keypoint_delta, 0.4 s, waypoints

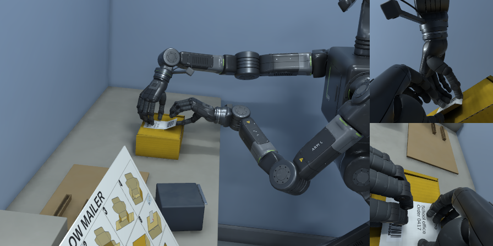R -56 590 1510, 6 100 0, -52 3 -85, 36, tips 15 22 125, 21 75 126, 4 71 125, -12 73 122, -27 74 109. L 16 574 1494, -82 57 3, 57 82 -3, 25, tips 16 -26 125, 21 -66 125, 4 -66 125, -12 -67 122, -27 -69 110. Base. Camera 1502, 3 37 93, 100 -8 0

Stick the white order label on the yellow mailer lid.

R499509502507499506502502499t500500500i500495499m499507503r500500500l500500500 L501500500504505499498497500t500500500i500500500m500500500r500500500l500500500 B500500500
